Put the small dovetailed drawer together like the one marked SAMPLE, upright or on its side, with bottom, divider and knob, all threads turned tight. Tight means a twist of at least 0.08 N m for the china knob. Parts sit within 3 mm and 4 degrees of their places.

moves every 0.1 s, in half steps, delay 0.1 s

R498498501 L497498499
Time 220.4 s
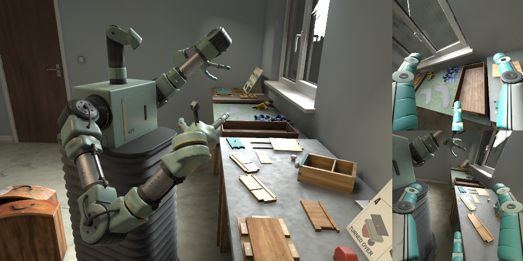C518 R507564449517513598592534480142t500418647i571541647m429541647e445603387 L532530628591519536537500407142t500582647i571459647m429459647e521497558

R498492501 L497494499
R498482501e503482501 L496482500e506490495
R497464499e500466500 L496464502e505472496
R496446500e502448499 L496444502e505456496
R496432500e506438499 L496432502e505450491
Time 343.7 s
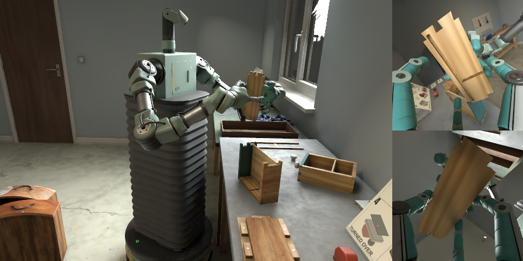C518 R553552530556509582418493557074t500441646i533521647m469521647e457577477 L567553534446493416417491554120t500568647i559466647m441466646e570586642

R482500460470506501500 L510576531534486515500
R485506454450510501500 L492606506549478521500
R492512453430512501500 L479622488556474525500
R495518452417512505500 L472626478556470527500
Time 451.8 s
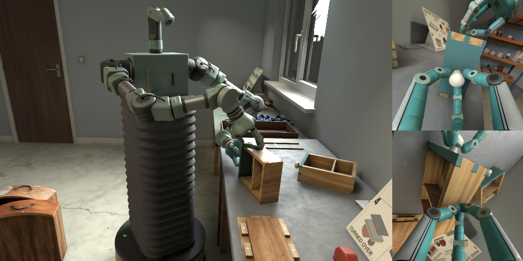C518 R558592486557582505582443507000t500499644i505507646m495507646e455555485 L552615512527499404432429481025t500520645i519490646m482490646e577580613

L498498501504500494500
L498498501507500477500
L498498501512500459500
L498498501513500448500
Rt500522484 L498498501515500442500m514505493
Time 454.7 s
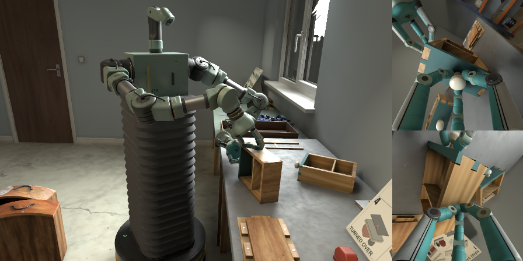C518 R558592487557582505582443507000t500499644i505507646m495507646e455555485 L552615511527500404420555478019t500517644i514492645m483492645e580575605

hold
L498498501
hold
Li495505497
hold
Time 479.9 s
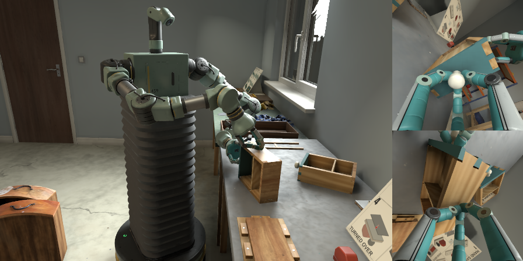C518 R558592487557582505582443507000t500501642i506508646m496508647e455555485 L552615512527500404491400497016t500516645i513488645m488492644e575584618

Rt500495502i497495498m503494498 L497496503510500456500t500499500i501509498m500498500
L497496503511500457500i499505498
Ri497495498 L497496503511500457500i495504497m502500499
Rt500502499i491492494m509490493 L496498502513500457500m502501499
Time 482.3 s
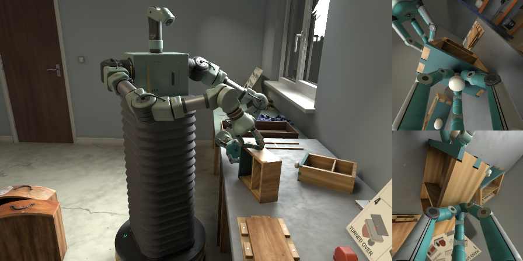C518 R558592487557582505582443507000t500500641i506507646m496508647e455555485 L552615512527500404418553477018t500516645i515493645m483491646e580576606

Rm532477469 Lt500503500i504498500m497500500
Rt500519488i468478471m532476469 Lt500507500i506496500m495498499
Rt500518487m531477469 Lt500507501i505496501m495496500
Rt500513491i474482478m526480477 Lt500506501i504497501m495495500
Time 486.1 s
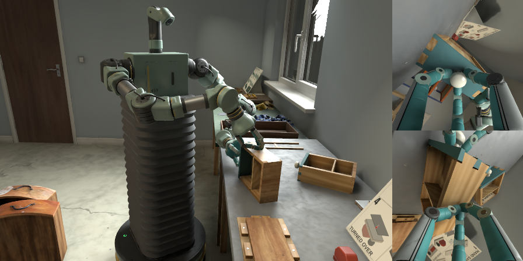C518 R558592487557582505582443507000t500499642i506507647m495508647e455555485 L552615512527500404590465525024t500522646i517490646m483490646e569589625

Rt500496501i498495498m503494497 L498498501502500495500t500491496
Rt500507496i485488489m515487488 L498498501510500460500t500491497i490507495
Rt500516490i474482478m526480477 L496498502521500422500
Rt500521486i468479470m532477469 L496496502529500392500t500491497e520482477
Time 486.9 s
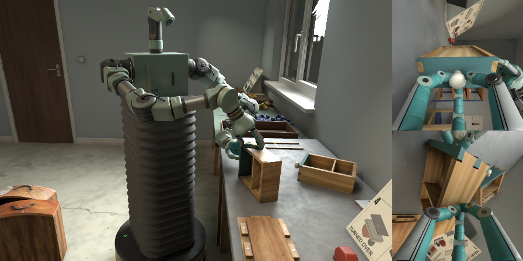C518 R558592487557582505582443507000t500500641i506507646m496508647e455555485 L552615512527500404539409511015t500517645i510488645m487495643e572586621

L497496503519500423500t500497498i501514497m503497499e512484483
Ri468478471 L497496503515500442500t500497499i500513497m503497500
Rt500513492i474482479m526481478 L497494503513500452500
Rt500507496i481486487m519485486 L497494503512500455500m502499499
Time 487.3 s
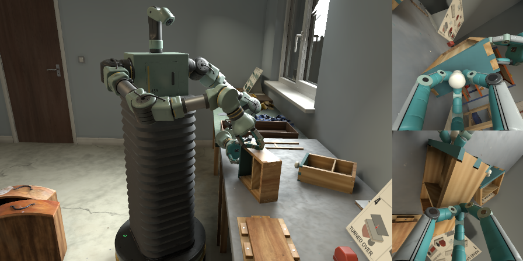C518 R558592487557582505582443507000t500500642i506507646m496508647e455555485 L552615512527500404494400498016t500518645i512489645m489492644e575584618

Rt500501499i489491493m511490492 L497494503510500456500t500496498
Rt500495502i497496499m503494498 L497492503510500456500t500497499
Rm503494498 L497492503510500456500
Ri497496499m503494498 L497492503510500456500
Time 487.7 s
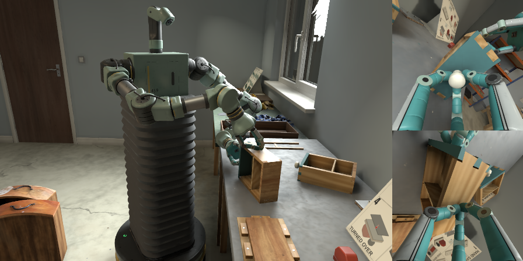C518 R558592487557582505582443507000t500497643i506507647m495508647e455555485 L552615512527500404473404492017t500518645i512489646m488491644e575583617

Rt500507496i485489489m515487488 L496494502510500456500i497510496
Rt500516489i473482477m527481476 L496494502510500456500t500498499m503501499
Rt500521486i468479470m532478469 L496494502513500452500t500499499
L496494502518500430500i495508496e511486482
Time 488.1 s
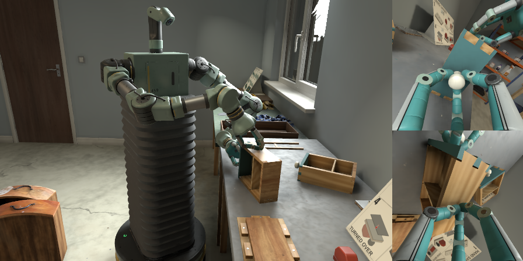C518 R558592487557582505582443507000t500499642i506507646m495507647e455555485 L552615512527500404451414486017t500517645i515492646m487491644e576582616

Ri469479471m531478470 L495496503525500405500m505502498
L495496503531500385500t500498500i492507496m507503497
Rt500518488i468478471m532477470 L497498503533500375500t500498500i490506495m508503496
Rt500519488 L497496503534500372500t500496498i490503495m507503496e513480470
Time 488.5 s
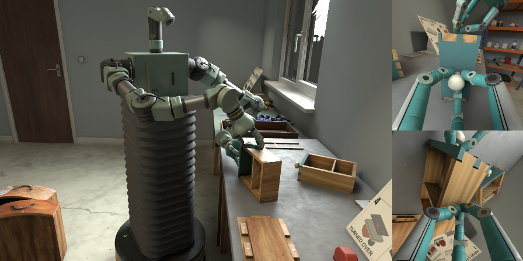C518 R558592487557582505582443507000t500500641i506507646m496508647e455555485 L552615512527500404416452476016t500516644i515494645m486493645e577580613

Rt500518488 L495496503534500372500t500497499i492504496m506501497
Rt500513491i474482478m526481477 L495496503534500372500t500499499i495506497m506498498
Rt500507495i481486486m519485485 L496496502534500378500i498508497m507495498
Rt500501499i489491493m511489492 L497496503525500411500t500501500m508494498
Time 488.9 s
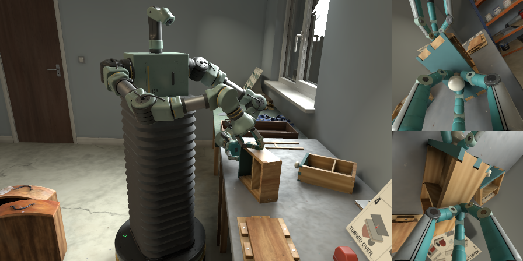C518 R558592487557582505582443507000t500500642i506508647m496508647e455555485 L552615512527500404409532474016t500516644i513492645m483495645e580577607

Rt500495502i497495498m503494498 L497496503514500449500i498506498
Rt500495501i498495498m502494497 Lt500499500i497506498m510498497
Rt500496501 Lt500497499i495504497m512501495
Rt500506496i485488489m515487488 Li494503497m510504495
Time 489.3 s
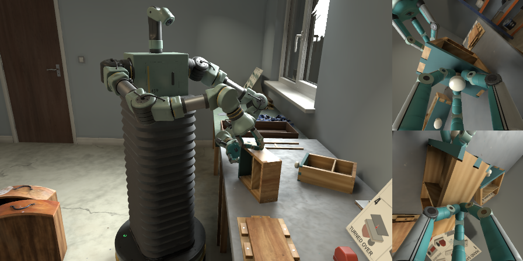C518 R558592487557582505582443507000t500497642i507507647m494508647e455555485 L552615512527500404418552477016t500516644i514496645m486490645e580576606

Rt500516490i474482478m526481477 Li495502498
Rt500521486i469479470m532478469 L498498501m508504496
Rt500520487i469479471
Rm531478470
Ri469478471 Lm508505496
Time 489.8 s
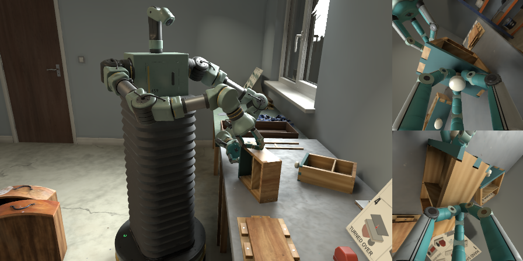C518 R558592487557582505582443507000t500501642i506507646m496508647e455555485 L552615512527500404418552477016t500516644i514495645m486490645e580576606

Rt500518488m532477470 L498498501i495501498
hold
Ri469478471
Ri469479471m531477470 Lm507505496
Rt500514489i472481475m528479474 Lt500498499i497501498m505504497
Rt500508494i479485484m521484483 Lt500499500i499500500m502501500
Rt500502497i486489491m514488490 Lt500501500i501500500m499499500
R497514499t500496501i495494497m505493496 Lt500503500i502499500m498499500
Rt500495502i498496499m502495498 Lt500504500i503498500m497498500
Rt500496502i498496499m502495498 Lt500505500i505497500m496498500
R496514502t500501500i493493496m507492495 Lt500508501i508493501m492496500
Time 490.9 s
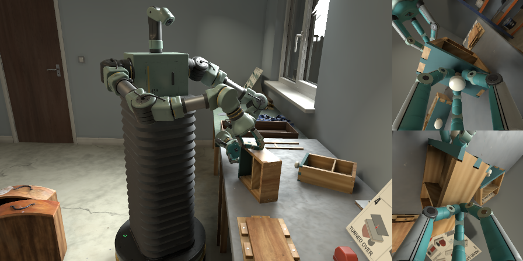C518 R558592486557582505582443507000t500497642i506507646m495508647e455555485 L552615512527500404418552477022t500519645i516494645m483489645e580576606

Rt500511495i481486486m520484485 Lt500507502m494497501
Rt500519488i471480473m530478472 Lt500506501i506494501m495498501
Rt500520486i469479470m532477469 L496496502t500504501
Rt500519487i469478471 L496496502498500505500t500504502i502498501
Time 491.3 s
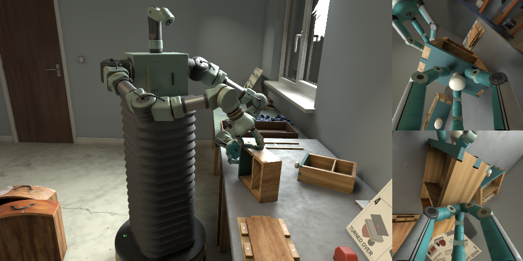C518 R558592487557582505582443507000t500499642i506507646m495508647e455555485 L552615512527500404418552477036t500525646i523488646m477486646e580576606

L496496502497500512500t500503501
Ri469478471 L496498502497500512500
Rt500518488m532477470 Lm499500500
Ri468478471
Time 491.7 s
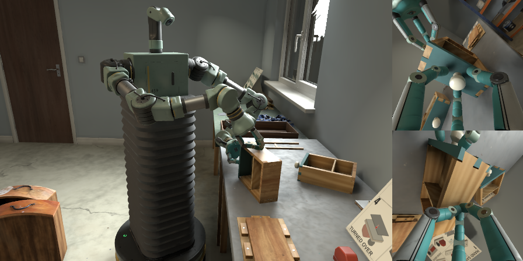C518 R558592487557582505582443507000t500501641i506507646m495508646e455556485 L552615512527500404416548476041t500529647i525486647m476486646e580576607

Rt500515490i471480475m529478474 L498498501t500499500
Rt500509494i478484483m522482482
Rt500503498i486488490m515487489 L498498501500500504500
Rt500497502i494493497m506492496 L498498501498500510500
Rt500495502i497495498m503494498 L499498503494500525500
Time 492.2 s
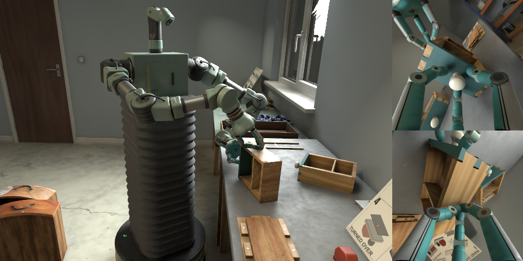C518 R558592487557582505582443507000t500500642i506508646m495508647e455556485 L551615512527500404414546476041t500529647i525486647m475485646e580576607

Rm503494498 L500498504489500543500
Ri498495498 L498498505485502558500
Rt500507496i484487489m516486488 L498498505483502563500
Rt500517489i473481476m527480475 L499498507484502565500
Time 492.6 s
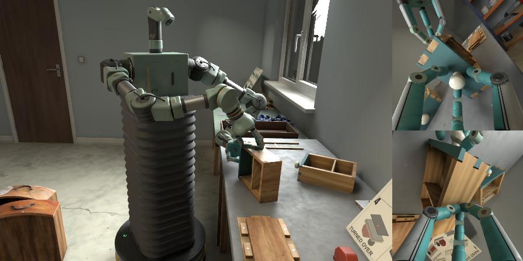C518 R558592487557582505581443507000t500497642i507508647m495508647e455555485 L551615513526500404406523474041t500529647i525486647m475485646e579577610

Rt500521486i468478470m532477469 L499498507484500567500
L499498507484500567500
R496512500t500518488 L498498505484500567500e497504512
Rt500518488 L498498505484502565500
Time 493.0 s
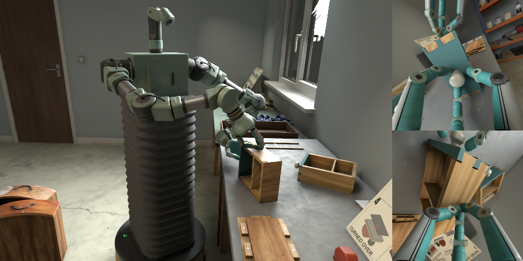C518 R558592487557582505582443507000t500501641i506507646m496508647e455556485 L551615514526501403404489474041t500529647i525486647m475486646e579578613

R497514499i468478471 L498498505484502565500
L498498505485502562500
L498498505486500555500
Rt500512492i475482479m525480478 L499498503490500540500
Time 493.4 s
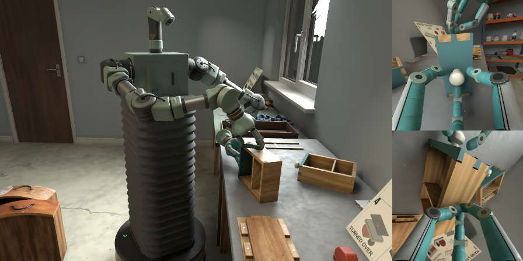C518 R558592487557582505582443507000t500501642i506508646m495508647e455556485 L551615515525501403415452478041t500529647i525486647m475486646e578578615

Rt500506496i482486487m518485486 L499498503495500522500
Rt500499500i490491494m510490493 L500498500498500510500
Rt500494502i497495498m503494498
hold
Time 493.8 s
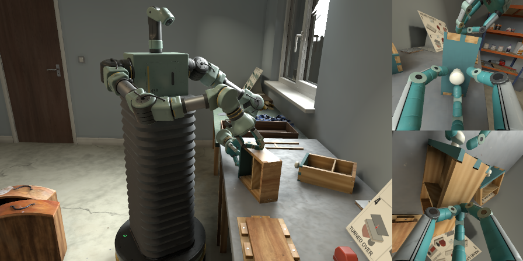C518 R558592487557582505581443507000t500499642i506508647m495508647e455556485 L551615515524501403425437481041t500529647i525486647m475486646e578579617

Ri498495498m503494498
Rt500504498i489490493m511489492 Lt500495500i495502500m504502500
Rt500513493i477484482m523482481 L499498498t500488500i489506500m510506500
Rt500521486i468479470m532477469 L501500497500500496500t500488500i489506500
R496514500 L501500497505500478500t500499499i498501499m502501499
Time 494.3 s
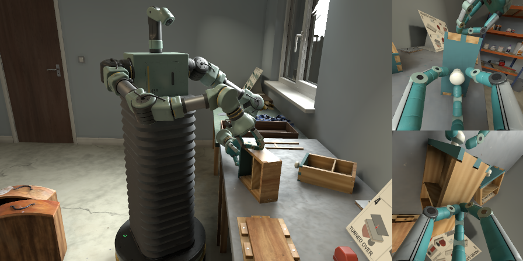C518 R558592487557582505581442507000t500498642i506507646m495508647e455555485 L551615515524501403425437481034t500524647i522488647m478487647e578579617

Rt500519487i468479470 L499500498510500460500t500493497i491505495m508505496
Rt500518488i468478471 L499498498511500457500t500485491i481511488m518510489
Lt500478488i475515483m525514484
Rt500518488 Lt500479489i476516484m525512485
